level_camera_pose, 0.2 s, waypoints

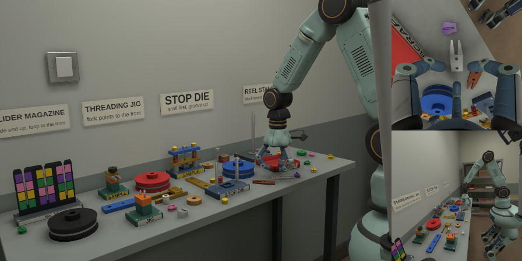R 272 381 1118, 0 100 0, -57 0 -82, 45, tips 0 -31 133, 26 15 132, -27 15 133. Base. Camera 414, -1 20 98, 100 4 0
R568595529500600500443500418045t500500500i500500500m500500500 B500500500

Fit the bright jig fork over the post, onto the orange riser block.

R568595529500600500449500414045m499501500
